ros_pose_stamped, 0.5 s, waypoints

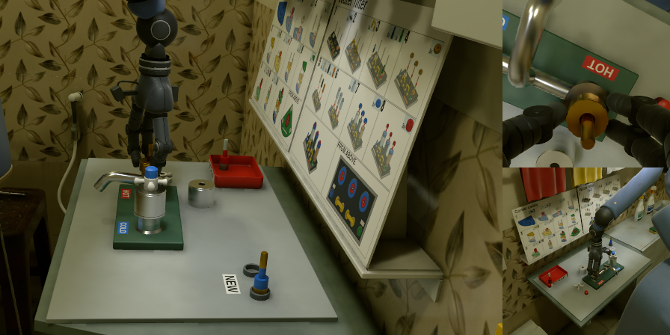R 501 65 97, -1 -1 -100, -62 79 0, 39, tips 0 -31 177, 15 30 177, -15 30 178. Camera 816 -1072 510, -9 94 -33, 99 13 10
pose: {position: {x: 0.5013, y: 0.0654, z: 0.0974}, orientation: {x: 0.327, y: -0.945, z: 0.001, w: 0.005}}
gripper: {position: 0.0386}
thumb: {thumb_x: 0.0000, thumb_y: -0.0313, thumb_z: 0.1765}
index: {index_x: 0.0152, index_y: 0.0298, index_z: 0.1774}
middle: {middle_x: -0.0152, middle_y: 0.0299, middle_z: 0.1777}

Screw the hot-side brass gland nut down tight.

pose: {position: {x: 0.5029, y: 0.0674, z: 0.0978}, orientation: {x: 0.724, y: -0.690, z: 0.000, w: 0.003}}
gripper: {position: 0.0405}
thumb: {thumb_x: 0.0000, thumb_y: -0.0323, thumb_z: 0.1765}
index: {index_x: 0.0152, index_y: 0.0302, index_z: 0.1774}
middle: {middle_x: -0.0152, middle_y: 0.0309, middle_z: 0.1778}
